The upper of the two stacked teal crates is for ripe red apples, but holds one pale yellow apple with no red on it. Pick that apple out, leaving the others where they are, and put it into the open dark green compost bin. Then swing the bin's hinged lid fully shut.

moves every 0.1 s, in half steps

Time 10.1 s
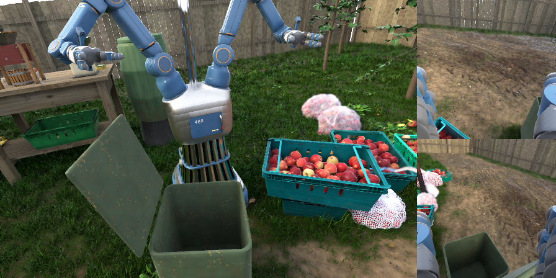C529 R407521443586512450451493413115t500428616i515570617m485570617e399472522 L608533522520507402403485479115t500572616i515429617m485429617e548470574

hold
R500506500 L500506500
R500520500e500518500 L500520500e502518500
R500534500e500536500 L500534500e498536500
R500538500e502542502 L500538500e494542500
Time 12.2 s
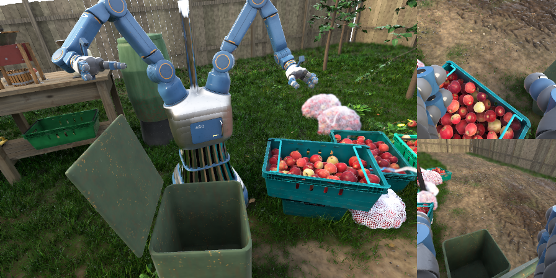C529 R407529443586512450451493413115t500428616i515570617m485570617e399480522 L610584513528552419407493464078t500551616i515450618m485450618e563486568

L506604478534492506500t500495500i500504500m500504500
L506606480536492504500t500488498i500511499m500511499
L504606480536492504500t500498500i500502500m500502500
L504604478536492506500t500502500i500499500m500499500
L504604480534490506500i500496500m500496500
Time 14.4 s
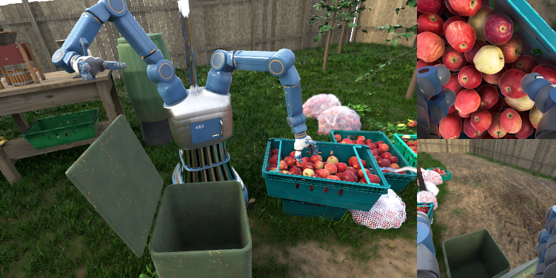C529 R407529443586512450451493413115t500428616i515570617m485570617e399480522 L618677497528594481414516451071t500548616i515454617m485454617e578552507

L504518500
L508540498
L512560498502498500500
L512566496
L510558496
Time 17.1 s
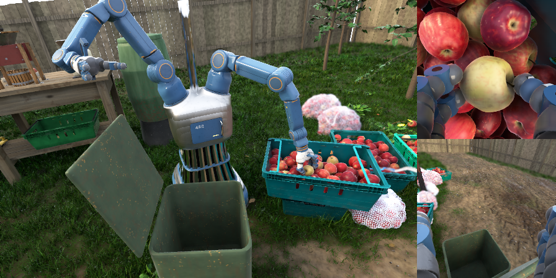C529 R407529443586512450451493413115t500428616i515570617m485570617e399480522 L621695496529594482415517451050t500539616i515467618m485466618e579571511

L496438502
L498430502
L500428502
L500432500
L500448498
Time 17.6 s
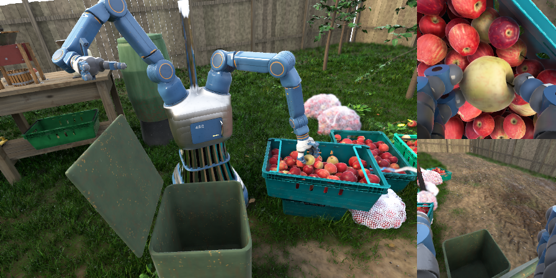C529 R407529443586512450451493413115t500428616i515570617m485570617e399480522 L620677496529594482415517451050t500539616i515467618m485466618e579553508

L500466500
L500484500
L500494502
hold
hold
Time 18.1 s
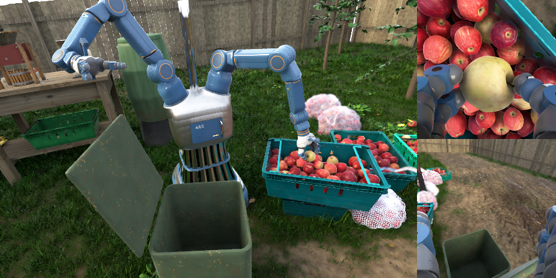C529 R407529443586512450451493413115t500428616i515570617m485570617e399480522 L620672496529594482415516451050t500539616i515467618m485466618e579548509

L484490492500504500500
L466478482500508500500e482474484
L444464470498512502500e468460474
L428454463498514502500e452450464
L418448457500516502500e434448455
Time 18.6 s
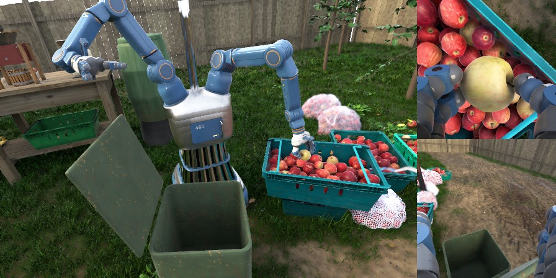C529 R407529443586512450451493413115t500428616i515570617m485570617e399481522 L609665490526594478411515458050t500539616i515467618m485466618e571540503

L416446457500518502500
L414448457500518502500
L414452457500518502500i499508498m501508498
L414454455500518502500
L412458453500520502500
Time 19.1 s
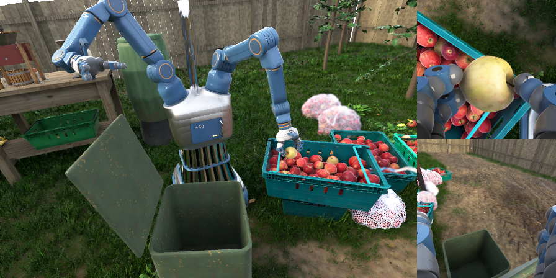C529 R407529443586512450451493413115t500428616i515570617m485570617e399480522 L586652478521594474405514474050t500539616i515467618m485466618e552526494

L410462453498520502500
L408466453498520502500
L408470453500520504500e424474489
L406474453500520504500e428478493
L406480451500520502500e438482497
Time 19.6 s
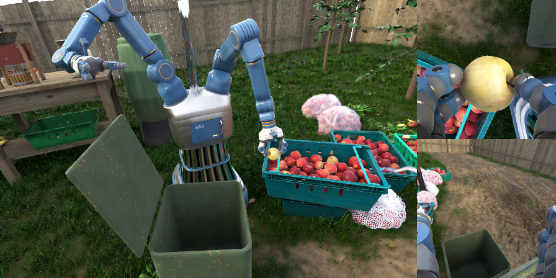C529 R407529443586512450451493413115t500428616i515570617m485570617e399480522 L560643465513595470401511492050t500539616i515467618m485466618e532518491

L404484451498520502500e446484498
L404488451498520502500
L404492451500520502500
L404496451500520502500
L404496449498520504500
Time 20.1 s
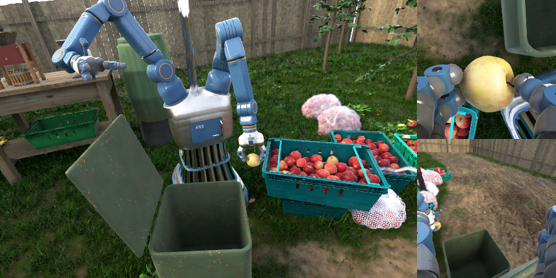C529 R407529443586512450451493413115t500428616i515570617m485570617e398480522 L534640452506595468401510511050t500539616i515467618m485466618e518516490

L404498449498520504500
L404500451498522502500
L404500451498522502500
L404504451500520502500
L410516449500518502500
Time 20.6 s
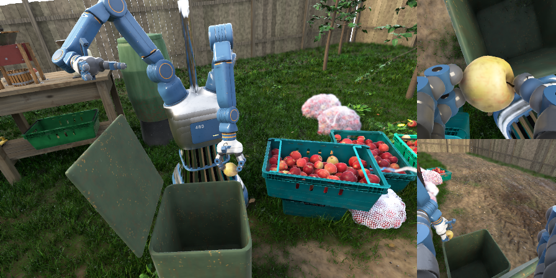C529 R407529443586512450451493413115t500428616i515570617m485570617e399480522 L507641438497594467405508530050t500539616i515467618m485466618e511519489

L418532449498518502500
L432552455498514502500
L448568460498510502500
L466580466500506502500
L480588472500504502500
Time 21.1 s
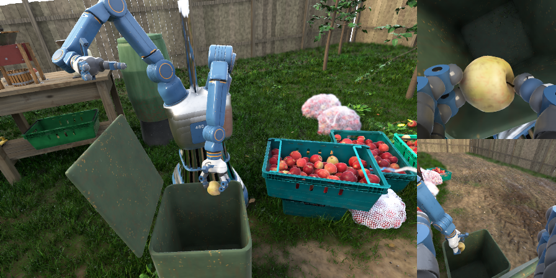C529 R407529443586512450451493413115t500428616i515570617m485570617e399480522 L490656426492594467409507541050t500539616i515467618m485466618e509539482

L490592476
L494594478e496604498
L496592480498500500500e498608504
L496588480e504612512
L500568484
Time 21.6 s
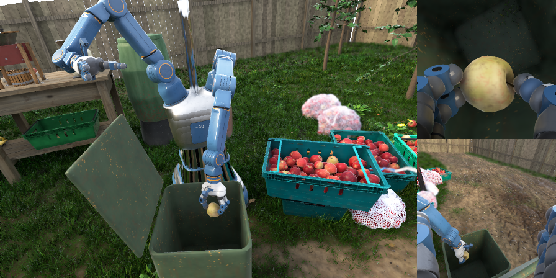C529 R407530443586512450451493413115t500428616i515570617m485570617e399480522 L488681419492594467409506542050t500539616i515467618m485466618e510569482

L500546490t500492498i499506498m501506498
L500522494t500497500i500502500m500502500
L500508498t500501500i500499500m500499500
L500500500t500502500i500499500m500499500
Lt500502500i500498500m500498500
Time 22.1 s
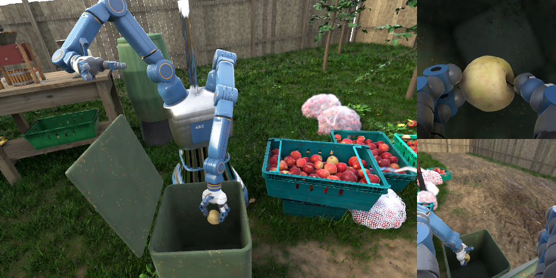C529 R407529443586512450451493413115t500428616i515570617m485570617e399480522 L488688418492594467409507542053t500541616i515465618m484464618e511579484

Lt500502500i500498500m500498500
Lt500504500i500492500m500494500
Lt500502500i500493500
hold
hold
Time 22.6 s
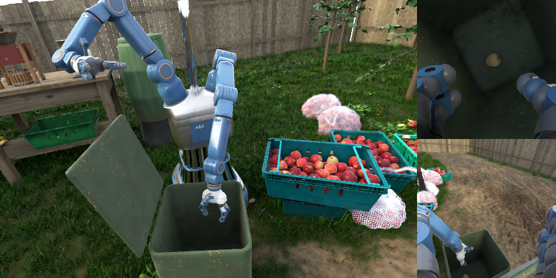C529 R407529443586512450451493413115t500428616i515570617m485570617e399480522 L488688418492594467409507542062t500543616i515459618m484459618e511578484

hold
hold
R494508496506502498500t500504500i500495500m500495500 L502480504t500505500i500495500m500494500
R488518494514502494500t500511500i500489500m500489500 L502458508t500507500i500493500m500492500
R480528490522502492500t500512500i500489500m500489500 L504432514
R474536486526504490500t500510499i500490499m500490499 L504412520
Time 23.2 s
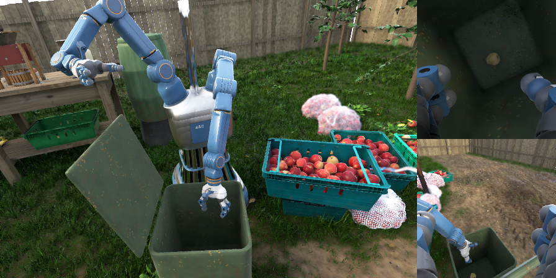C529 R404533442586513450450503414103t500437617i515562618m485562618e396482520 L488679420491594466409507542073t500548616i515453618m484453618e510567482

R470540484530506488500t500510499i500490499m500490499 L504400520
R470542482532506486500t500511500i500489500m500489500 L504396522
R470542482532506486500t500512500i500488500m500488500 L506394524
R470542482534506488500t500512500i500488500m500488500 L510396524e502394518
R470542484534506488500t500511500i500488500m500488500 L516398524502500498500e510400524
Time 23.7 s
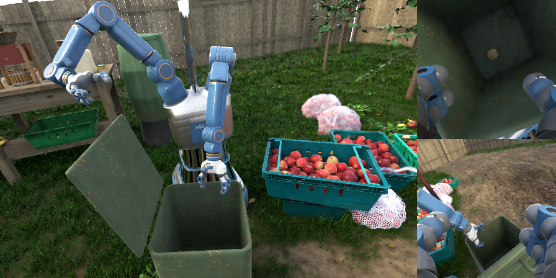C529 R396545437585518451448534422073t500451616i515547618m485547618e389489512 L490651426491594466409507542076t500550616i515452618m484451618e509535483

R470544482532506488500t500512500i500488500m500488500 L526400524e522404530
R470544482532504488500t500512500i500488500m500488500 L540404526500498496500e532410534
R470542482532504488500t500512500i500488500m500488500 L550410528e538418538
R470542482532506486500t500510500i500490500m500490500 L562418527498498494500e544426540
R470544482532506486500t500506498i500495499m500495499 L572426527498498492500e548434542
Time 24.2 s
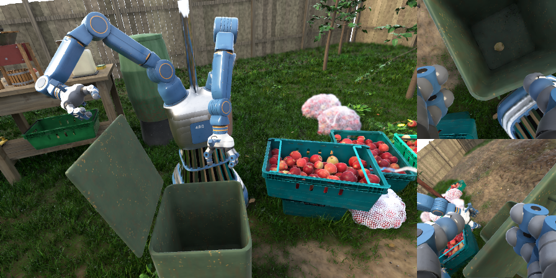C529 R388557432585522453451562439042t500467616i515532618m485532618e382498504 L502626433495594465409510540076t500550616i515452618m484451618e517511493

R470542482532506488500t500502500i500498500m500498500 L576430525500498492500e550440544
R470542482534506488500t500502499i500498499m500498499 L578434525500498494500e552446548
R470542482534506488500t500508497i500493498m500493498 L580434527498498494500
R470544482532506488500t500502500i500498500m500498500 L578434527498498492500
R470544482532506488500t500503499i500497499m500497499 L574436525500498492500
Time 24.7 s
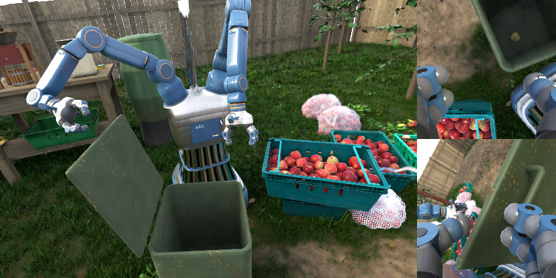C529 R379569427586526456457583465030t500474614i515526616m485526616e376510497 L523608440502593463409517538076t500550616i515452618m484451618e531496507

R470544482532506486500t500508497i500493498m500493498 L568444521500496494500
R472544482532506486500t500500501i500499500m500499500 L552458516
R478548480532506488500t500505499i500495499m500495499 L532472512500500498500
R496552474530506490500t500496503i500503502m500503502 L516486506500500498500
R514554470524504490500
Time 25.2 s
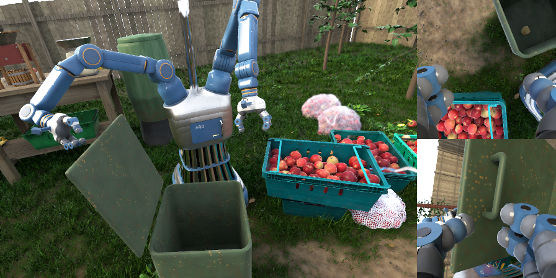C529 R374582421587528460467594494024t500477614i515523616m485523616e373525489 L535598444506593463409520537076t500550616i515452618m484451618e540491516

R522542474514502494500
R524526484506502498500
R516510494
R506502498t500499500
hold
